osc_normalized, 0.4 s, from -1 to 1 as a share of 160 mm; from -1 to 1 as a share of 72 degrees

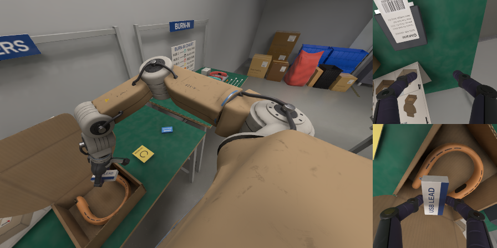R 466 -79 136, 28 20 -94, -59 81 -1, 34, tips 0 -27 145, 0 24 146. L 483 362 226, 34 6 -94, 14 98 11, 67, tips 0 42 146, 0 -42 147. Base. Head -57 42. Camera 64 -68 630, 40 -62 -68, -83 -55 0

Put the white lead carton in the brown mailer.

[-0.015, 0.224, -0.014, 0.007, 0.002, 0.098, 0.70, 0.000, 0.000, 0.000, 0.000, 0.000, 0.000, 0.000, 0.002, -0.001, 0.000, 0.000, 0.000, -0.07, 0.000, 0.000, 0.000, 0.000, 0.000, 0.000, 0.000, 0.000, 0.000, 0.000, 0.000]
